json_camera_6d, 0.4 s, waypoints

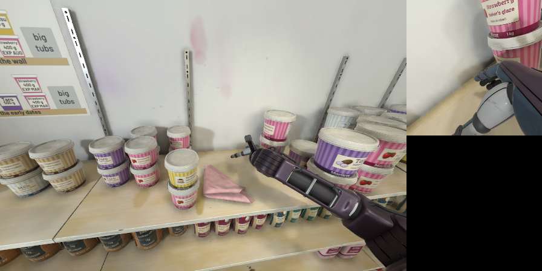R 158 69 571, -53 19 83, 78 -27 56, 81, tips 13 -11 103, 17 89 104, 3 90 105, -11 90 102, -23 85 87. Base. Head 7 25. Camera 1688, 0 -91 -42
{"arm": {"position": [0.158, 0.069, 0.571], "rotation": [-0.332, -0.943, 0.004, 0.781, -0.273, 0.562], "gripper": 0.081, "thumb": [0.013, -0.011, 0.103], "index": [0.017, 0.089, 0.104], "middle": [0.003, 0.090, 0.105], "ring": [-0.011, 0.090, 0.102], "little": [-0.023, 0.085, 0.087]}, "base": [0.000, 0.000, 0.000], "head": [0.127, 0.436]}

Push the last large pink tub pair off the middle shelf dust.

{"arm": {"position": [0.197, 0.075, 0.570], "rotation": [-0.179, -0.981, -0.077, 0.895, -0.194, 0.402], "gripper": 0.081, "thumb": [0.013, -0.011, 0.104], "index": [0.017, 0.089, 0.104], "middle": [0.003, 0.090, 0.105], "ring": [-0.011, 0.090, 0.103], "little": [-0.023, 0.087, 0.086]}, "base": [0.000, 0.000, 0.000], "head": [0.127, 0.436]}
